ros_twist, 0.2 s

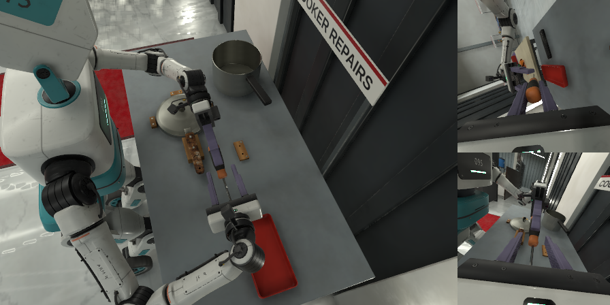R 416 -240 211, 6 95 -31, 99 -2 15, 61. L 417 -204 216, 3 -94 -34, 15 34 -93, 29. Base. Camera 301 -604 971, 17 48 -86, 95 -30 2

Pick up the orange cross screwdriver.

right_twist: {linear: {x: 0.000, y: 0.000, z: 0.000}, angular: {x: 0.00, y: 0.00, z: 0.00}}
right_gripper: {position: 0.060}
left_twist: {linear: {x: 0.000, y: 0.000, z: 0.000}, angular: {x: 0.00, y: 0.00, z: 0.00}}
left_gripper: {position: 0.019}
cmd_vel: {linear: {x: 0.000, y: 0.000}, angular: {z: 0.00}}
